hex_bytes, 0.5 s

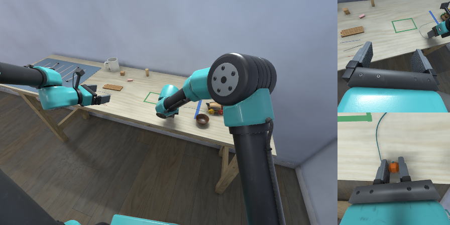R 10 606 600, 4 95 31, 99 1 -15, 24. L -327 434 568, 53 43 73, 78 10 -62, 94. Camera 644, 0 70 71, 100 0 0

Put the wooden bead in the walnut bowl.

875B6D4FE8197D07B1FEB800800800800800800000
